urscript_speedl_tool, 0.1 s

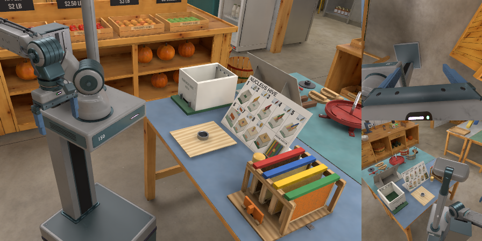R -344 528 780, 0 100 0, -55 0 -84, 110. Base. Camera 1668, 3 54 84, 100 -5 0

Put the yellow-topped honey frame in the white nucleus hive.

speedl(in_tool([0.000, 0.000, 0.000, 0.00, 0.00, 0.00]), a=5)
rq_move(0)
set_base([0.272, 0.004, 0.37])
